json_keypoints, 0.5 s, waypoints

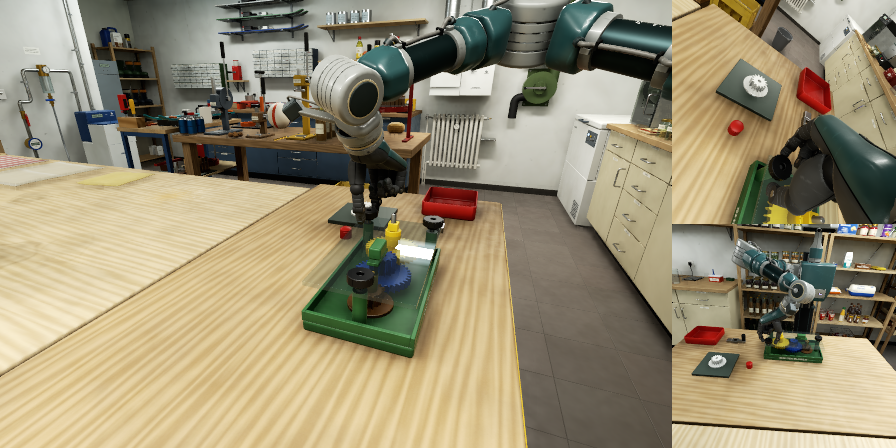R 546 -208 88, 0 0 -100, -16 -99 0, 22, tips 15 21 124, 15 73 125, 6 43 74, -10 40 66, -21 39 60. Base. Camera 383 331 290, 35 -86 -37, -93 -38 -1
{"arm": {"points": [545.4, -208.4, 207.8, 549.1, -187.7, 87.8, 542.3, -228.8, 87.7], "thumb": [15.3, 21.3, 124.2], "index": [14.8, 72.5, 125.4], "middle": [6.5, 43.5, 74.4], "ring": [-9.8, 40.2, 66.1], "little": [-21.0, 38.8, 59.8]}, "base": [0.0, 0.0, 0.000]}

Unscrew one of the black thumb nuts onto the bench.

{"arm": {"points": [545.6, -208.3, 208.9, 554.2, -193.6, 88.9, 536.5, -222.2, 88.9], "thumb": [15.1, 29.4, 124.2], "index": [15.0, 71.0, 125.6], "middle": [6.5, 43.6, 74.6], "ring": [-9.8, 40.0, 65.5], "little": [-20.8, 38.7, 59.8]}, "base": [-0.3, 0.7, 0.000]}
